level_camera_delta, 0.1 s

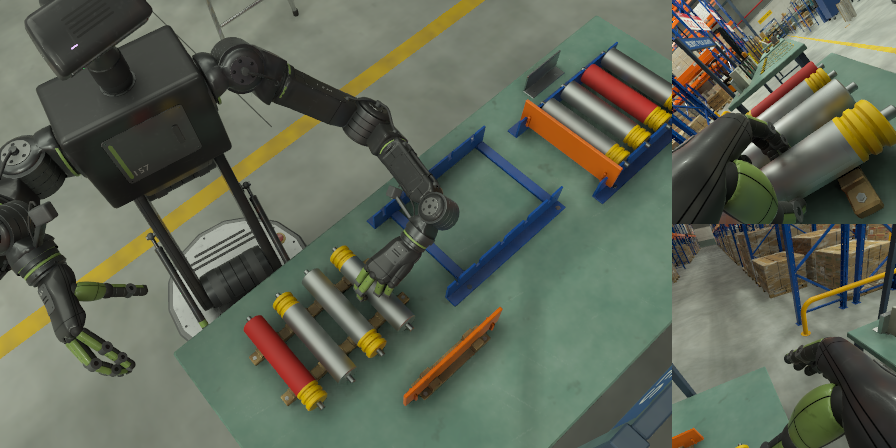R -373 817 274, 74 67 -5, 0 -9 -100, 96, tips 15 -12 123, 21 106 124, 4 106 125, -13 107 122, -28 104 102. L -33 1198 475, -29 92 -25, 71 38 60, 44, tips 15 -18 124, 24 -76 125, 6 -77 125, -10 -40 65, -21 -39 59. Base. Camera 1240, -8 88 46, 100 9 0

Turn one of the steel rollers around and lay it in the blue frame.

R500500500 L500500500500500500484t506451479i498527493m499525491r500500496l501500496 B500500500
